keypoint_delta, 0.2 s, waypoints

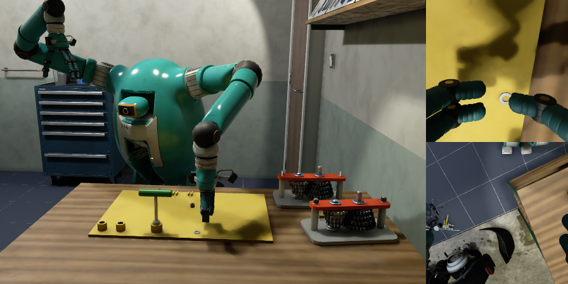R -562 106 1424, 0 100 0, 90 0 -44, 126, tips 0 -75 146, 12 74 147, -12 74 147. L -14 459 971, 1 100 0, -4 0 -100, 20, tips 0 19 130, 12 -18 131, -12 -18 130. Base. Camera 507, 0 24 97, 100 -1 0

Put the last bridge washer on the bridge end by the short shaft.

R500500500500500500500500500 L477515489500500503499500494t500500500i500500500m500500500 B500500500
